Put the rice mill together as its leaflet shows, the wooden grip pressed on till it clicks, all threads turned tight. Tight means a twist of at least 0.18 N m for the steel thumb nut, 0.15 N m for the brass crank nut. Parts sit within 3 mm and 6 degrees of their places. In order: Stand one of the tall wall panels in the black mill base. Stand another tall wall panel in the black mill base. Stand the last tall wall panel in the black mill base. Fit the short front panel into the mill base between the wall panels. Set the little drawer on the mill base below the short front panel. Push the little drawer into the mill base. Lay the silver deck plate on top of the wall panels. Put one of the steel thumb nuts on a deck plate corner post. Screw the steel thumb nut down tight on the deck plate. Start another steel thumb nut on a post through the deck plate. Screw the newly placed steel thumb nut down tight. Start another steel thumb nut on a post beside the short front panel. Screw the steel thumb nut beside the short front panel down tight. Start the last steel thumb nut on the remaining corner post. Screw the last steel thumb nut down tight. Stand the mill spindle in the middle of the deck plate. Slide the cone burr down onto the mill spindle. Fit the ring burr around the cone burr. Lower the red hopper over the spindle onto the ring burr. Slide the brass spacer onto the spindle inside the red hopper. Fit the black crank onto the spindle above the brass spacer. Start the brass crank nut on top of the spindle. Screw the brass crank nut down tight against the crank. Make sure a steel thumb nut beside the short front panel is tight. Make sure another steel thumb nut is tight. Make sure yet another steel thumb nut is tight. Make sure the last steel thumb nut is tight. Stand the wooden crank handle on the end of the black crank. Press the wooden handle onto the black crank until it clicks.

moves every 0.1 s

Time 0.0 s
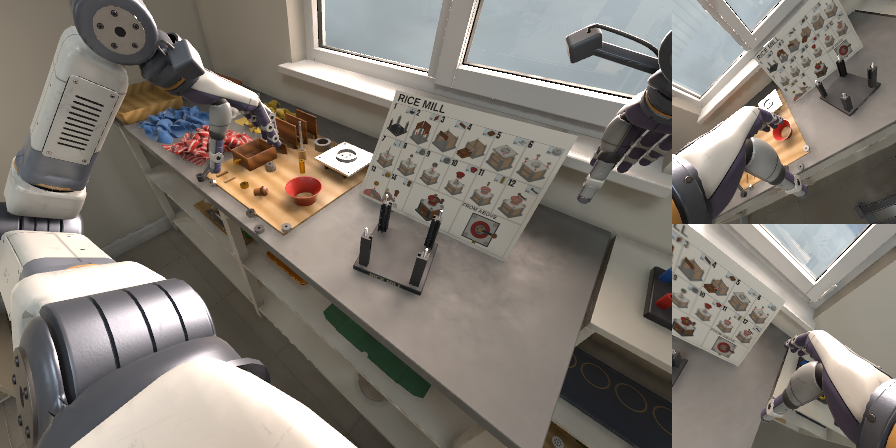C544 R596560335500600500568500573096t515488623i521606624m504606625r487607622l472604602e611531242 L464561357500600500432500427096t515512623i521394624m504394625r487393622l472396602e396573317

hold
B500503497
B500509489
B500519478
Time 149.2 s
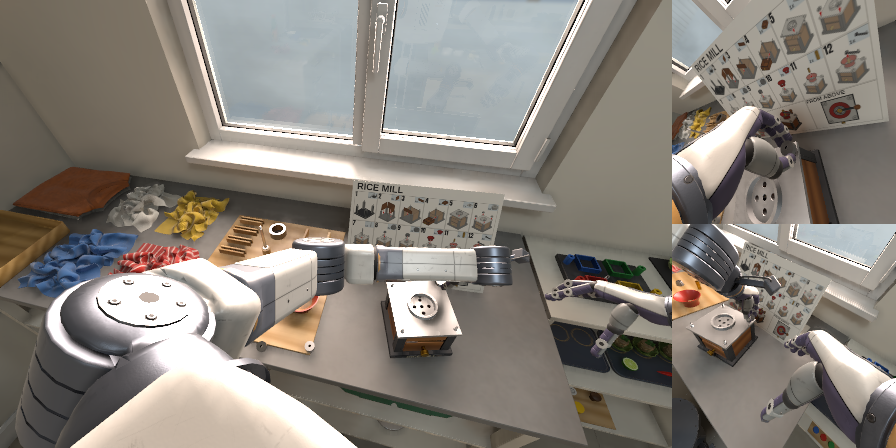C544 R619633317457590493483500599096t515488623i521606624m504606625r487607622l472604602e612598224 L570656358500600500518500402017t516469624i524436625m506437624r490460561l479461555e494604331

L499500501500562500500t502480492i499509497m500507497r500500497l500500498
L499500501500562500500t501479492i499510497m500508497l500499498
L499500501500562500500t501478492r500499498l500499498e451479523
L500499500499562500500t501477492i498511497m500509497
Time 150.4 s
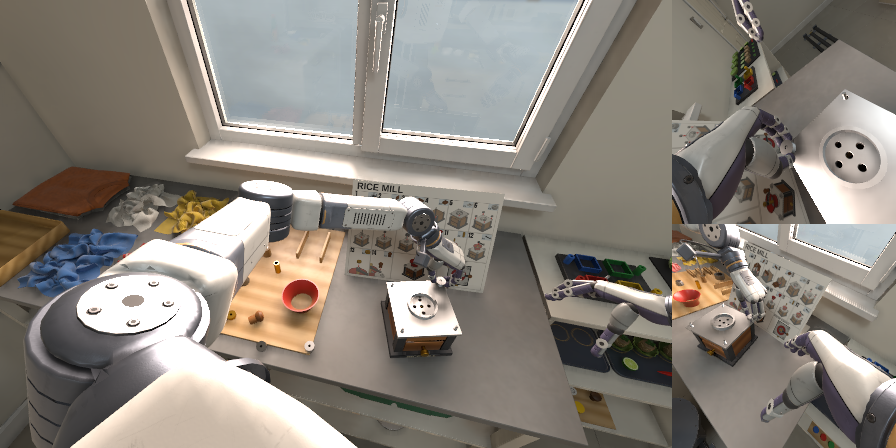C544 R619632317457590493483500599096t515488623i521606624m504606625r487607622l472604602e612598224 L569656358499600501403499523017t515468624i524435625m506436625r490457556l478458551e469586348

L500500499499544500500t501486495
L500500499499549499500t501489497i499507498m500506498
L500500499500554500500t502488496
L500499499500544500500t502484495i499508498m500507498
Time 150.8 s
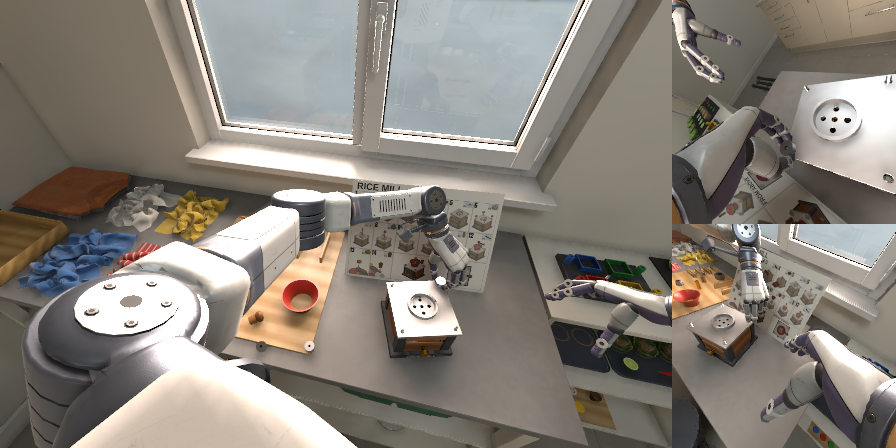C544 R619632317457590493483500599096t515488623i521606624m504606625r487607622l472604602e612598224 L570656358500600500437500577017t514469624i524436625m506437624r490457556l478458551e485588344

L500499498500524500500i498509497
Lt503480493i498509497m500508497
Lt503478492i498509497
Lt503479492
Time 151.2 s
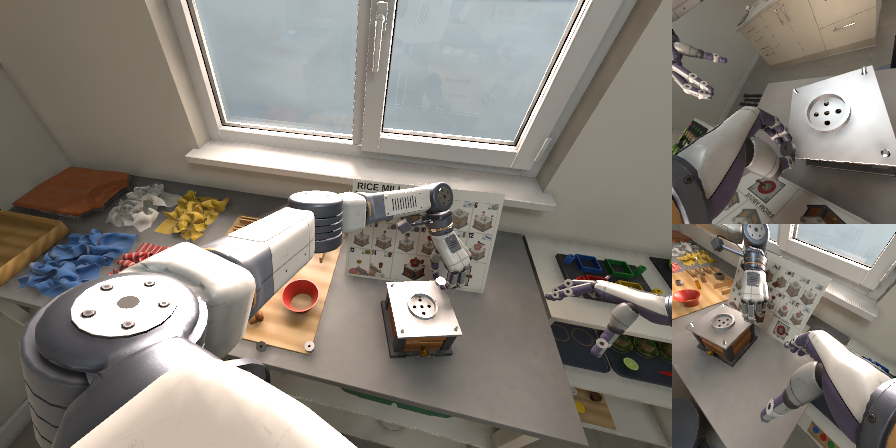C544 R619632317457590493483500599096t515488623i521606624m504606625r487607622l472604602e612598224 L570656358500600499447501585017t514469624i523437624m506437624r490457556l478458551e493587341

Lt502486496i499506498m500505498
L499499499501499500500t501497500i500501500m500501500e496497503
L499499499501491500500t500502500i500498500m500499500e487498507
L499500500501471501500t500503500i500496500m500496500
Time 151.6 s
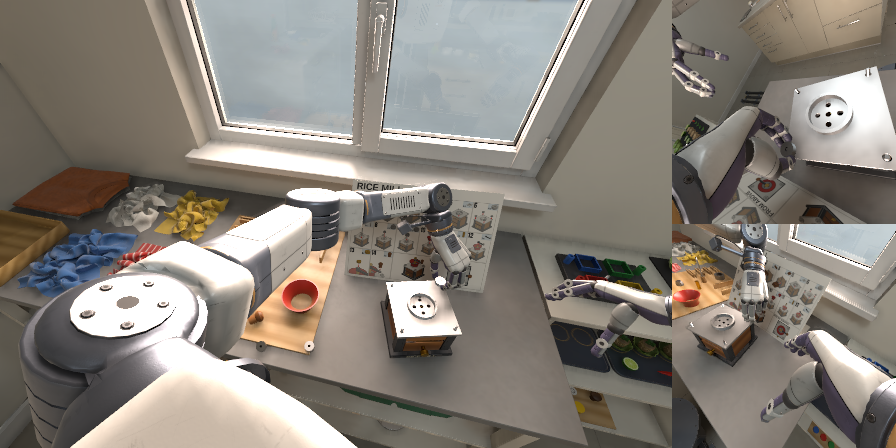C544 R618633317457590493483500599096t515488623i521606624m504606625r487607622l472604602e611598224 L570655358500600500441500581021t514472624i523436625m506437625r490457556l478458551e491587343

L499500500501454500500t500503500i500496500m500496500
L498500501500448500500i500498500
L498499500500452499500t501502500m500498500r500501501l500501501e456494510
L499500500500456499500i500499500m500498500r500501502
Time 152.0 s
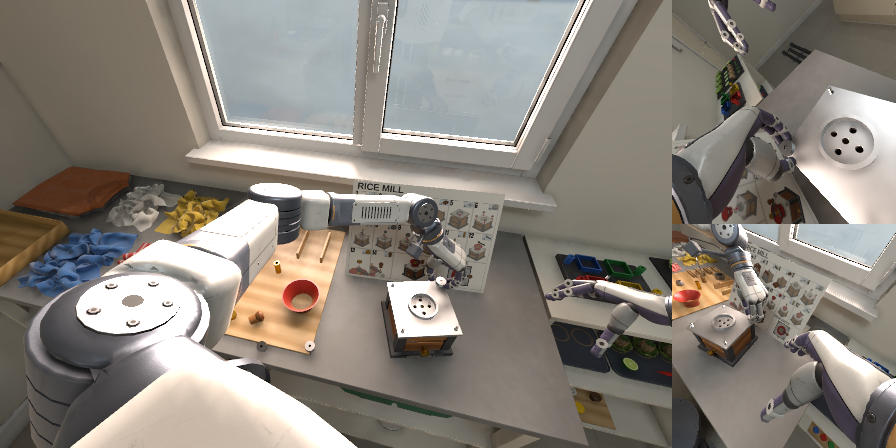C544 R619632317457590493483500599096t515488623i521606624m504606625r487607622l472604602e612598224 L570656358499600500405499530027t514474624i523433625m506432625r490458556l478459551e474587347

L500500499501460499500r500502506l501502505e477493505
L501500499500462499500
L500499499500462499500
L500499499500461500500r500500502l500500502
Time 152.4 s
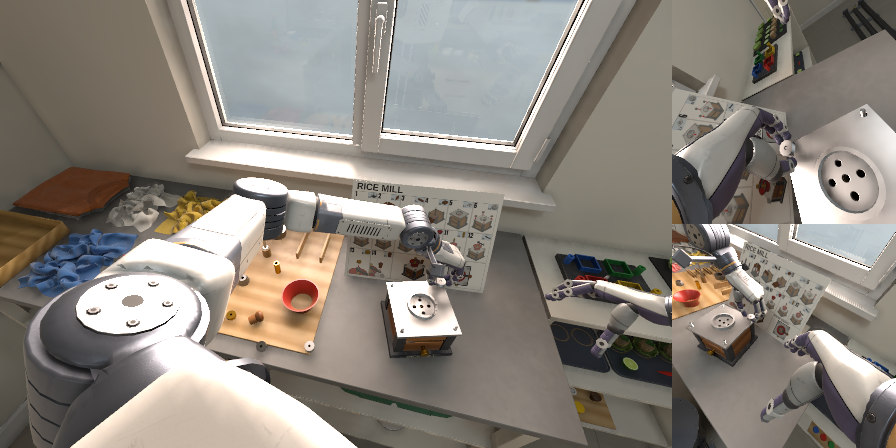C544 R619633317457590493483500599096t515488623i521606624m504606625r487607622l472604602e612598224 L569656358500600500402500480028t514475624i523432625m506431625r490459562l479461556e467586348

L500500500500459500500t501501500i500499500r500500502l500500502
L501499501500456500500r500500502
L501500501500449500500r500500502l500500502
L501500500501442500500r500500502
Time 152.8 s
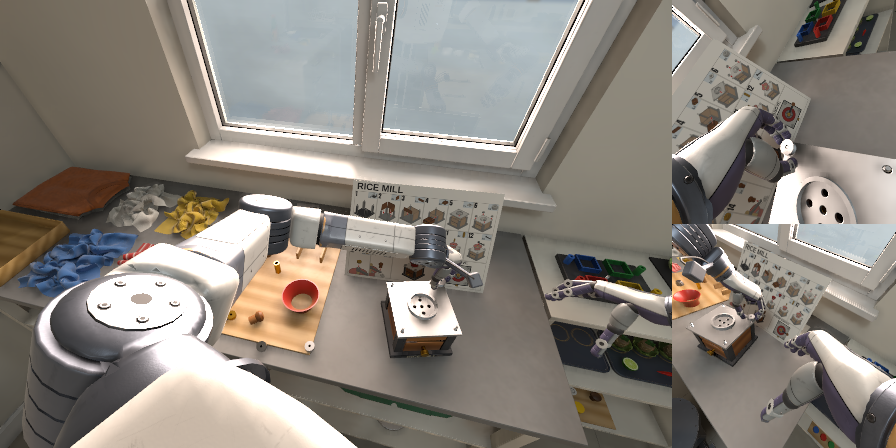C544 R619633317457590493483500599096t515488623i521606624m504606625r487607622l472604602e612598224 L569656358500600499431499428029t515476624i523431625m506431625r490459564l478461558e468592345

L501500500501438500500i500500501m501499501e540523482
L501500500501438500500r500500501l501500501
L501499501501437500500
L501500499500437501500e556511473
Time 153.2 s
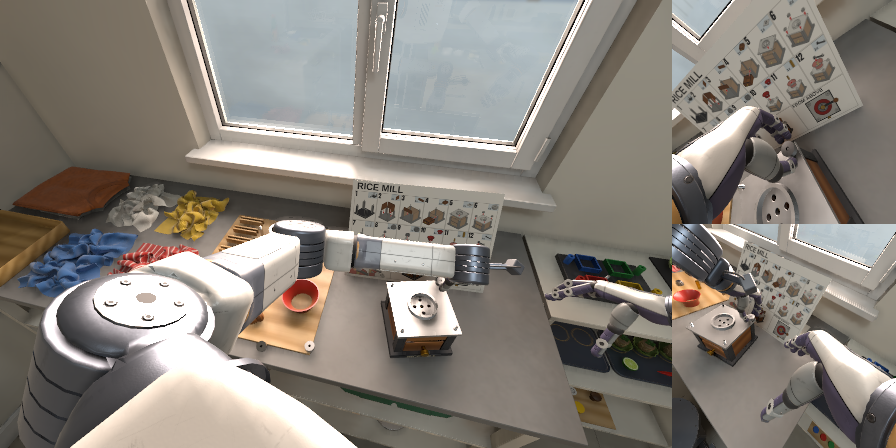C544 R619632317457590493483500599096t515488623i521606624m504606625r487607622l472604602e612598224 L570655358501600500505500400030t515476624i523431626m507430626r490459566l479461559e484601337

L501501499500437501500
L501500499499438501500
L500501500499438501500
L500500499499444501500
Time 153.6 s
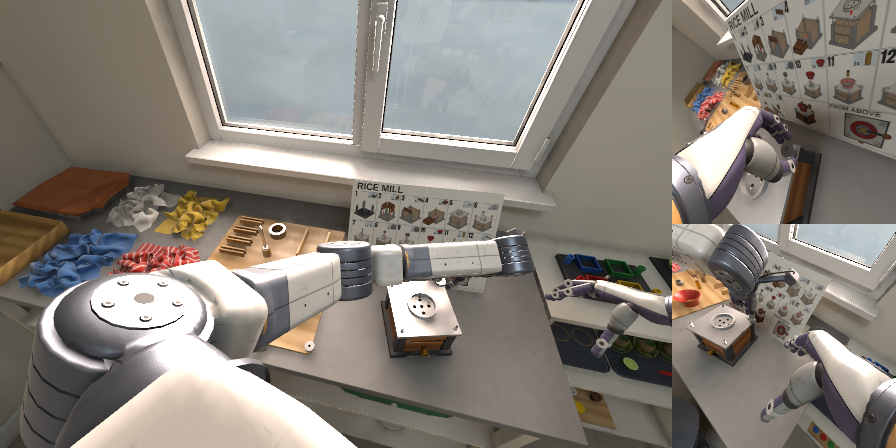C544 R619632317457590493483500599096t515488623i521606624m504606625r487607622l472604602e612598224 L570655358501600500576499435030t515476624i523431626m507430626r490459566l479461559e505601326

L500501498500463501500
L500500498500484501500
L499500500
hold
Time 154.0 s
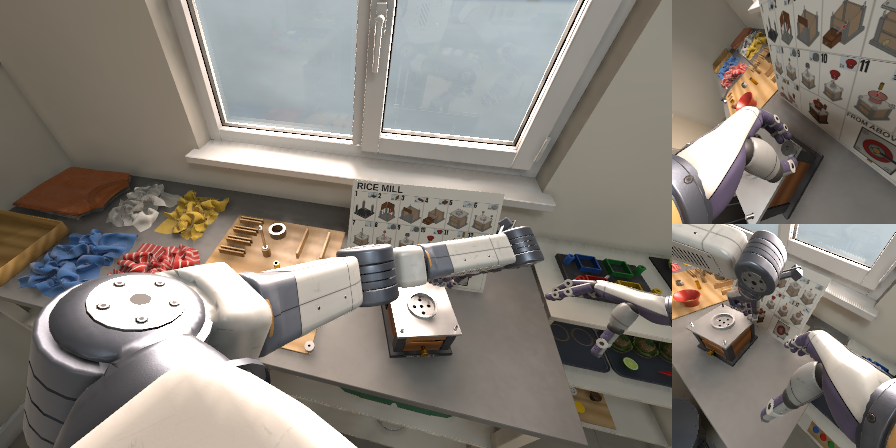C544 R619632317457590493483500599096t515488623i521606624m504606625r487607622l472604602e611598224 L570655358500600500589500454030t515476624i523431626m507430626r490459566l479461559e514598321

hold
hold
hold
L501501500
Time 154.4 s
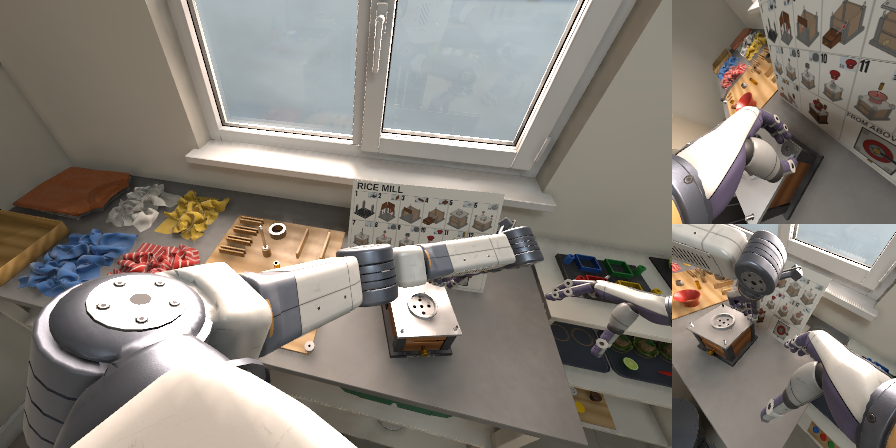C544 R619632317457590493483500599096t515488623i521606624m504606625r487607622l472604602e611598224 L570656358500600500589500454030t515476624i523431626m507430626r490459566l479461559e514598321

hold
hold
Lt500499500i500502500m500502500
L500500500500501500500t500496500i500506500m500506500
L500500500500502500500
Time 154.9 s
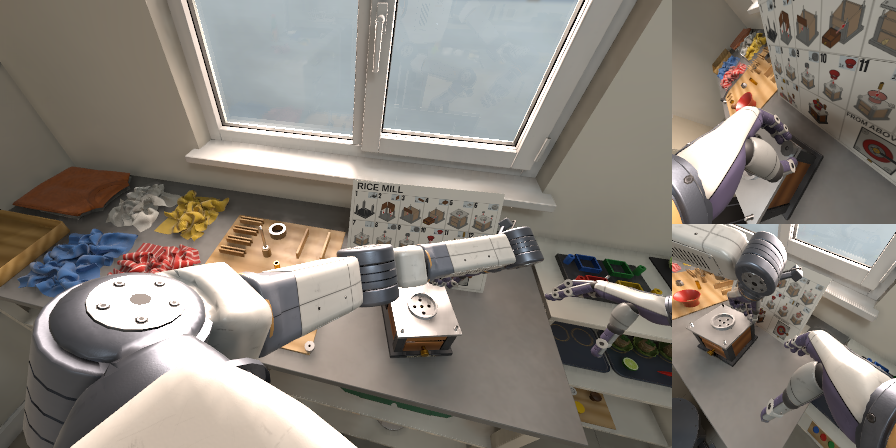C544 R619632317457590493483500599096t515488623i521606624m504606625r487607622l472604602e612598224 L570656358500600500589500454028t515475624i523432626m507431626r490459566l479461559e515598321

L499500500500502500500t500496500m500504499
L500500500500506500500t500501500
L500500501500524500500t500491498i499506498m499505498r500500499l500500499e478507514
L500500501500544500500t501486496i499508497m499507497r500500497l500500497
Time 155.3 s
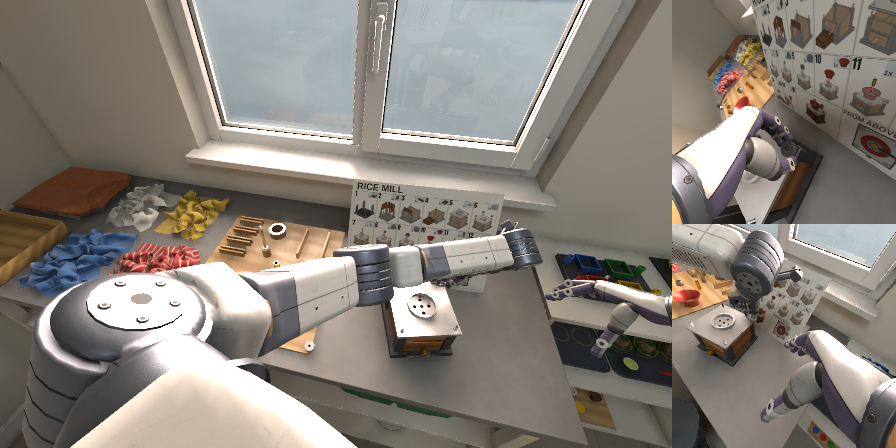C544 R619632317457590493483500599096t515488623i521606624m504606625r487607622l472604602e612598224 L570656358500600500586500448022t515473624i524436626m507436625r490459566l479461559e511599323

L499500500500557500500
L499500500500561500500t501486496i499508498m500506498r500500497l501500497e444503531
L499500500500561500500t501483495i499509498m500507498r500500497l501499498
L499500500500561500500t501481494i499510497m500508497l501499498
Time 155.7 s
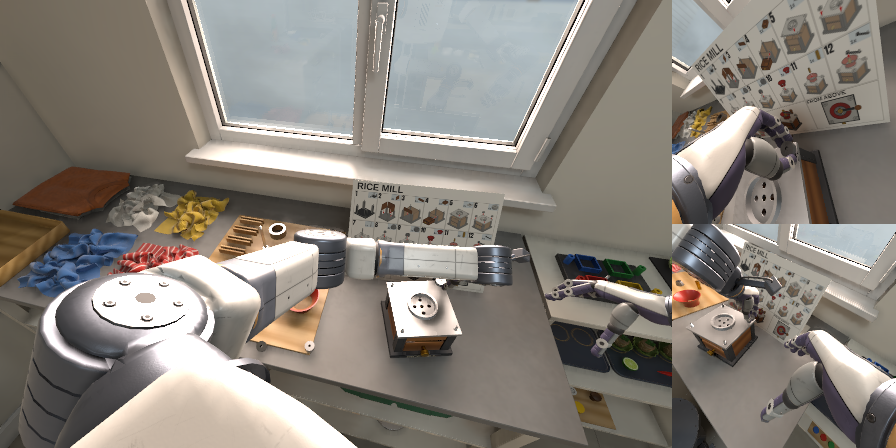C544 R619632317457590493483500599096t515488623i521606624m504606625r487607622l472604602e612598224 L570656358500600500519500402018t516471624i524437625m506438624r491460562l479460556e492601334

L499500500500561500500t501480493i498511496r499500497l500500498e446487526
L499500500499562500500t500479493i498513496m500510496l500500498
L500500500499562500500t500481494m500509497r500499497l500500498
L500500500499560499500t500483495i498512496l500499498e464476517
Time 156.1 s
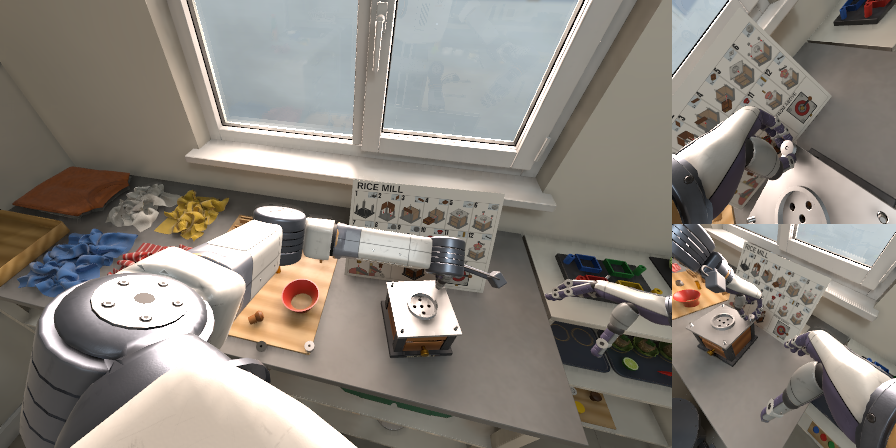C544 R619632317457590493483500599096t515488623i521606624m504606625r487607622l472604602e612598224 L569656358499600500451500413017t516470624i524437626m506438625r490460559l479460553e473596343

L500500499499554499500t499486496i498510497m499508497r500499498e477470517
L499500499499547499500t499489497i499509498m499506498r499499498l500499499
L499501499499543500500t499491498i499508498l500499499
L499501500499539500500t500493498i499507498m500505498r500499499
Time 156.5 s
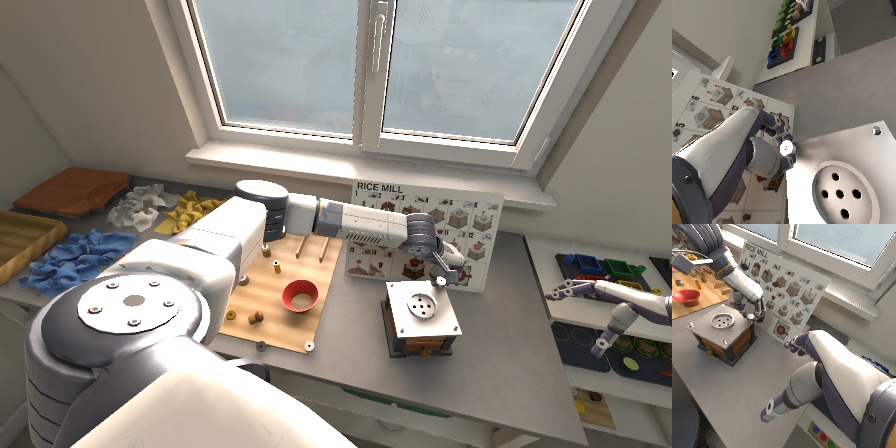C544 R619633317457590493483500599096t515488623i521606624m504606625r487607622l472604602e611598224 L569656358499600501406500465018t515470624i524437626m506437625r490458556l478459552e466586348

L499500501499537500500t500494499r500499499
L499500501499535500500t500496499i499505499m501504499r500499500
L500501501499538500500r500500501l500500501
L500501501499541500500
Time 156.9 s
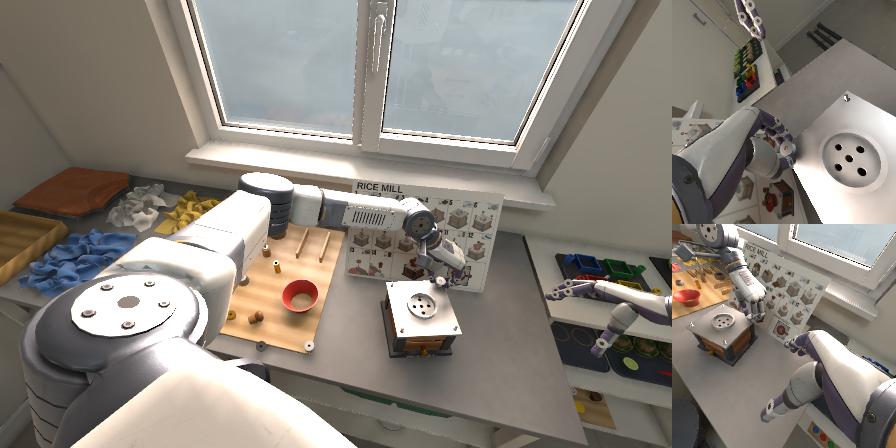C544 R618632317457590493483500599096t515488623i521606624m504606625r487607622l472604602e611598224 L569656358500600501401500514019t515470624i524436626m506437625r490457556l478458551e470584349

L500500500499544500500t500496499r500500501
L500500500499549500500t500497500r500500502l501501501
L500501500499553501500i500504499m500503499l501501502
L500500500499540500500r500501502
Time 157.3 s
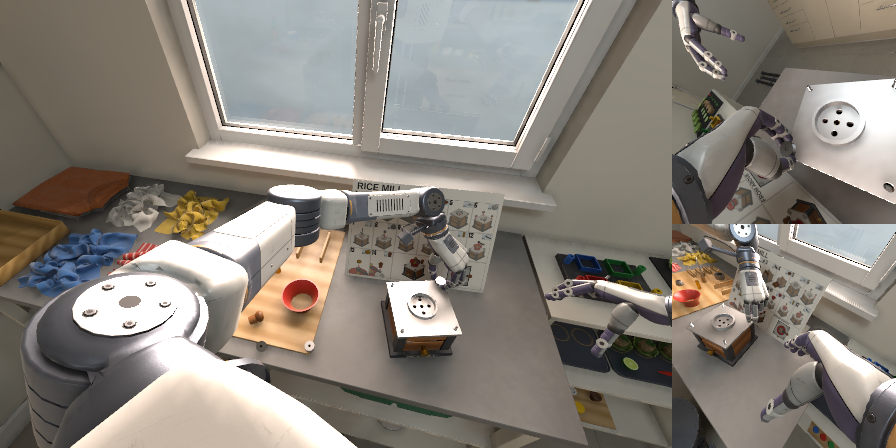C544 R619632317457590493483500599096t515488623i521606624m504606625r487607622l472604602e612598224 L570656358500600500433500574019t515471625i524437626m506437625r490458558l478459553e486587344

L500500500500520500500t501498499r500501502l500501502
Li499502499m500501499r500501502l500501502
Lt500498499r500500503
Lt500496499r500500502l501500502
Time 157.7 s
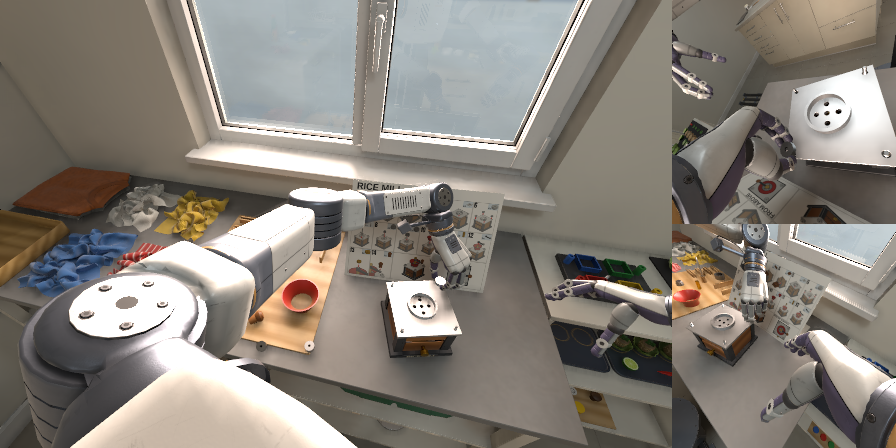C544 R619632317457590493483500599096t515488623i521606624m504606625r487607622l472604602e612598224 L570656358500600500447500585020t515472624i524437626m506437625r490459561l478460555e492586342

Lt500498500i500502500m500501500l500500501
L500500501500498500500t501500500i500501500m500501500r500500499l500500499
L499500501500488500500t500502500i500498500m500499500r500500498
L499500501500467500500t500504500i500496500m500496500
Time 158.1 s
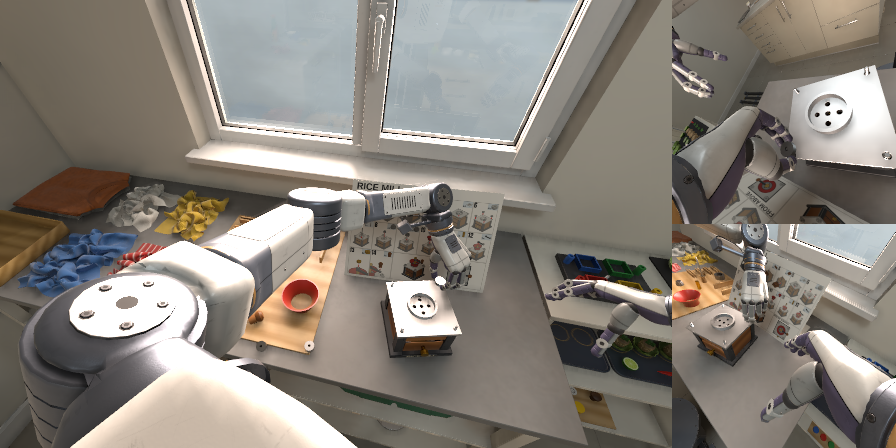C544 R618632317457590493483500599096t515488623i521606624m504606625r487607622l472604602e611598224 L570656358500600500443500582022t515473624i524436626m506437625r490459561l478460555e490587343

L499500501500452500500t500505500i500495500m500495500e446501514
L499499500500450499500t500502500
L499499499500454499500t500501500
L501499498500458499500
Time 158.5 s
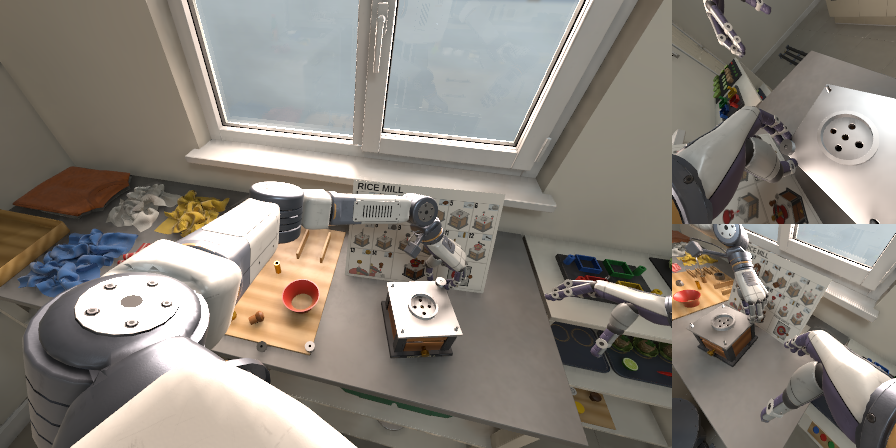C544 R619632317457590493483500599096t515488623i521606624m504606625r487607622l472604602e612598224 L570656358499600501406499534030t515477624i524431626m506432625r490459560l478460555e473586347

L501500499500461500500
L501500499500462500500i500498500m500499500r500500502l500500501
L500500499499463500500t500499500i500499500r500501503l500500502
L500500499500462499500l501501503
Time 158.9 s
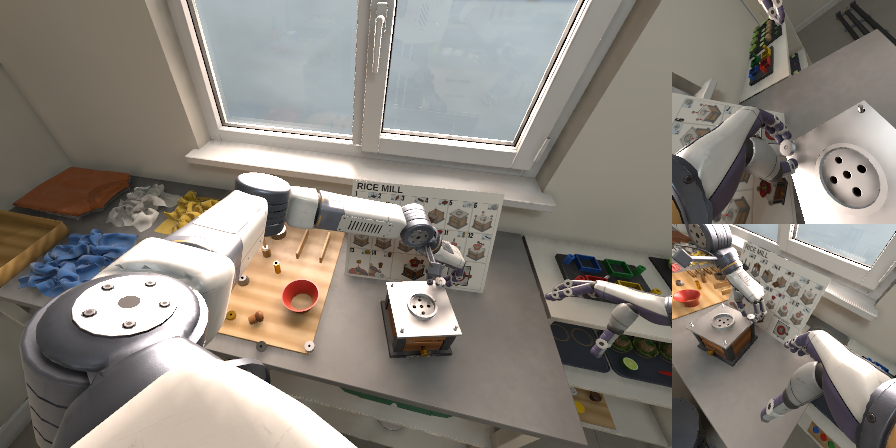C544 R619633317457590493483500599096t515488623i521606624m504606625r487607622l472604602e611598224 L569656358499600500400499491031t515477624i524431626m506431625r490459561l478460555e467584349

L500500500500459499500r500501503
L501499501501455499500
L502499501500448500500r500500502l500500502
L502500500500442500500
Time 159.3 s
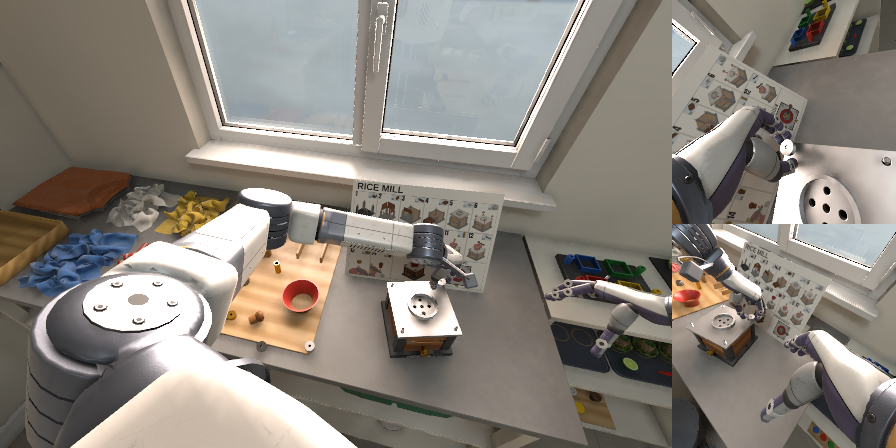C544 R619633317457590493483500599096t515488623i521606624m504606625r487607622l472604602e612598224 L569656358500600500426500433031t515476624i524430626m506431625r490460565l479461558e469591346

L501500500500438500500
L500500500501437501500r500500501e548520479
L500500500501438501500
L501500500500438501500
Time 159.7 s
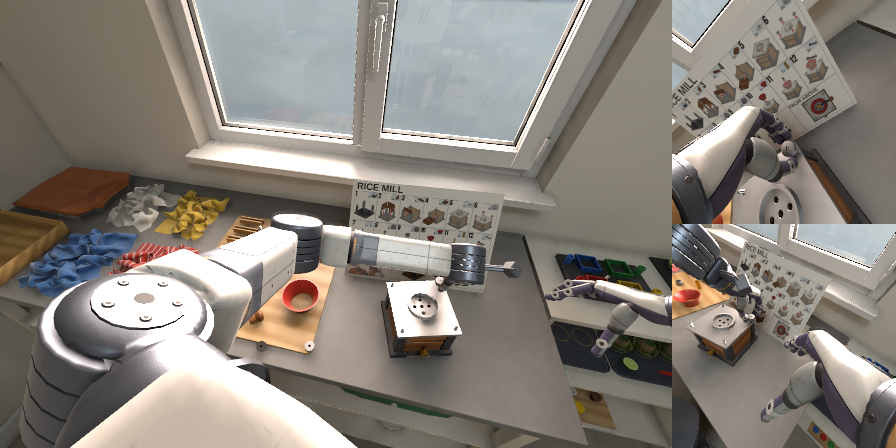C544 R619632317457590493483500599096t515488623i521606624m504606625r487607622l472604602e612598224 L570655358501600500497500400030t515476624i524430626m506431625r490460566l479461559e485599338

L501501500500438501500e557506470
L501501499499438501500
L501500499500438501500
L500500498499444501500
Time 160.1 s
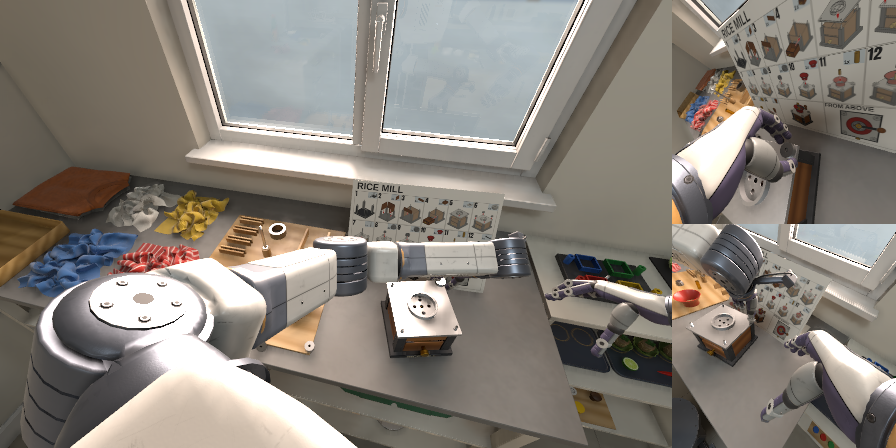C544 R619632317457590493483500599096t515488623i521606624m504606625r487607622l472604602e612598224 L570656358501600500563499422030t515476624i524430626m506431625r490460566l479461560e506600326

L499500498500465501500
hold
hold
hold
